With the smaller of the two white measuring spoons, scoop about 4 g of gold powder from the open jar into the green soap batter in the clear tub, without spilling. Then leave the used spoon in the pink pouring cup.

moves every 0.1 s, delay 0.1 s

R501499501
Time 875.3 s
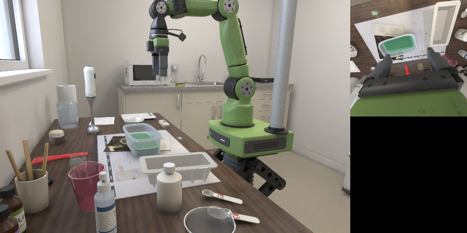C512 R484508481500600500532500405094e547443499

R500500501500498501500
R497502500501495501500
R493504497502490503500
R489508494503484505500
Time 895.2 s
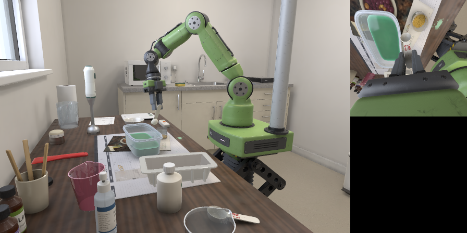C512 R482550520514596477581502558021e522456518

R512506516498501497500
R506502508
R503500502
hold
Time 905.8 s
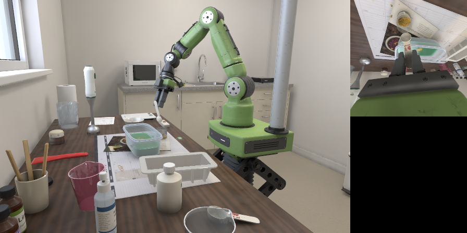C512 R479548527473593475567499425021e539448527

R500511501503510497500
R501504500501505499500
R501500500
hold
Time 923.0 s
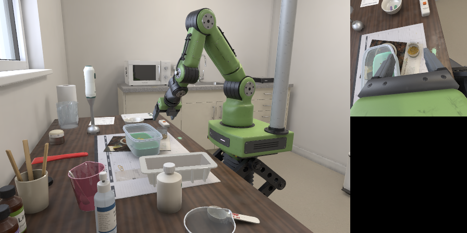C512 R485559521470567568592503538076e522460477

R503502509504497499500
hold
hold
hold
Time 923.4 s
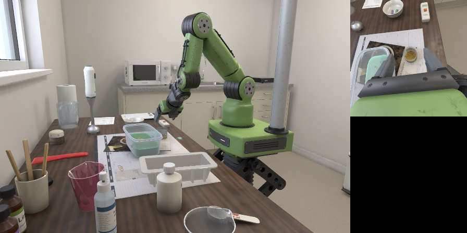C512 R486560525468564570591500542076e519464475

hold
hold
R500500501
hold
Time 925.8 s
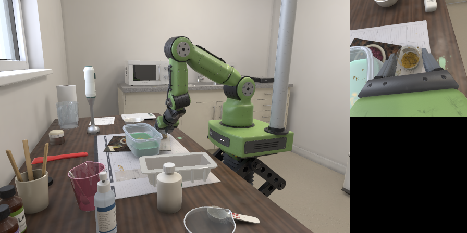C512 R482579533468565569591500542067e503483476

hold
R501499501500500500497
hold
R501500501500500500497
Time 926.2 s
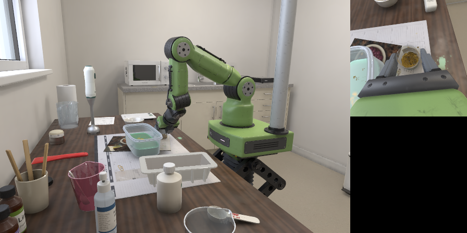C512 R482579533468564569591500542061e503483475

hold
R501499501500500500497
hold
R500499501500500500497
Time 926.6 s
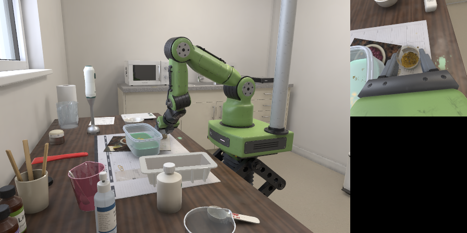C512 R482580533468564570591500542055e503484475

hold
R501499500500500500497
hold
hold
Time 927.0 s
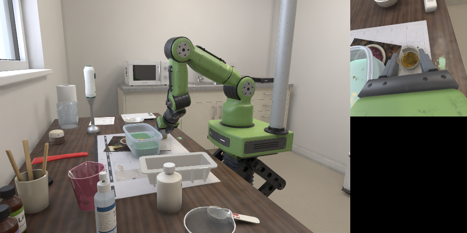C512 R482580533468564570591500542053e503484475

R500499501
hold
hold
hold
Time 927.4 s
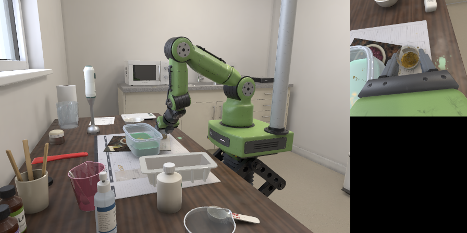C512 R482580533468564570591500542053e503484475

R501493501
R502484501
R503471502
R503461502
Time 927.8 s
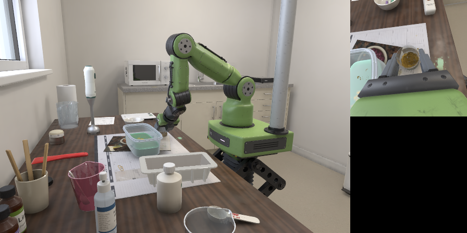C512 R482573533468564570591500542053e506477477

R502454500500499500500
R497454494500497500500
R484465479500491500500
R470478464500484500500
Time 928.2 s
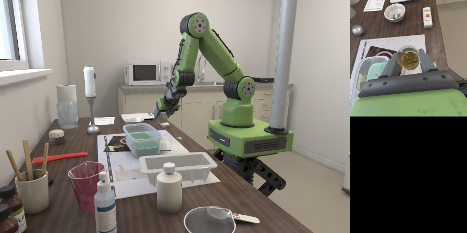C512 R480555529464565567588500548053e520460482

R462490454500480500500
R458496450500479501500
R458499448500479501500
R458499447500478500500
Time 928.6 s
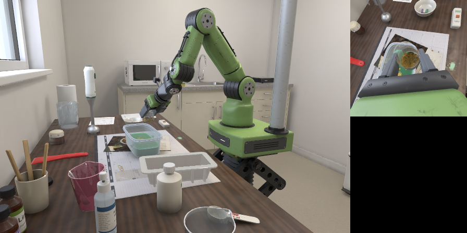C512 R465553511447564556573500569053e522460479

R459499448500478500500
R459499448500478501500
R458500447499478501500
R459500447499478500500
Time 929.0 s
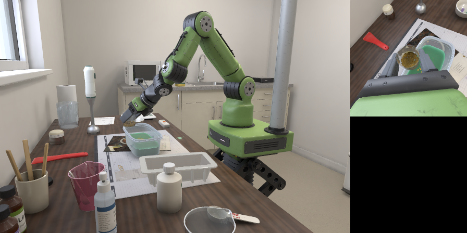C512 R445553485431564534544500590053e519464474

R459499447500477500500
R460499448500477501500
R460499447499478501500
R461500448499478500500
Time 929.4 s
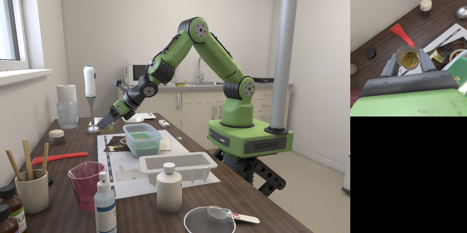C512 R428553462424564510513499599053e514470473

R463505450499479500500
R467513457499482501500
R479528471499487501500e483534488
R490541486499493500500e488534485
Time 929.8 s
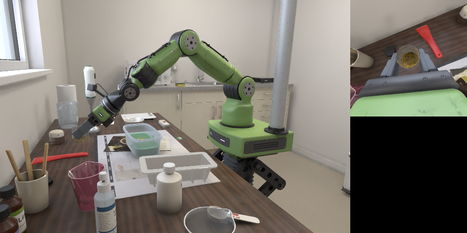C512 R415557444424564492489499599053e508479471

R498545496e490533486
R500542501e492531488
R501531502e495524491
R501520502
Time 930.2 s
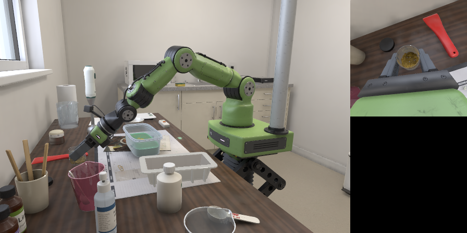C512 R413576442424565489485500599053e503494464

R501513501
R501509501500500500519
R501504501
hold
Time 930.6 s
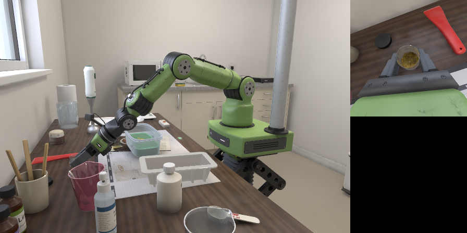C512 R414581442424565489485500599053e503498464

R501499502
hold
hold
hold
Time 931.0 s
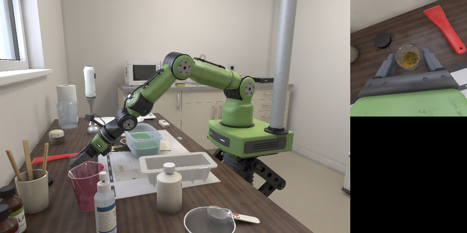C512 R414581442424565489485500599072e503498464

hold
R504494501
R509487502
R516475503
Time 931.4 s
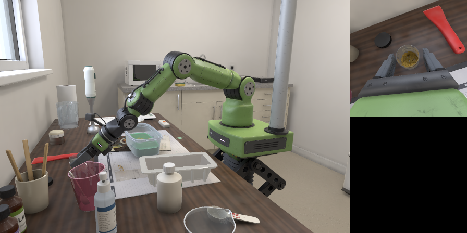C512 R415579442424565489485500599072e504495464

R521465504
R521457504
R519453504
R515453504500500500500
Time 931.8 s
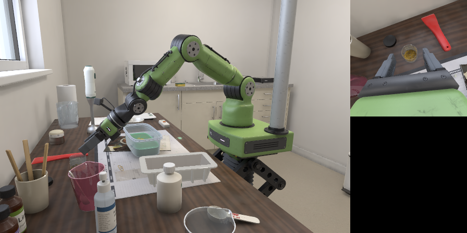C512 R423565443424564489485500599072e509483464

R512456503
R509468503
R506479502
R503489501
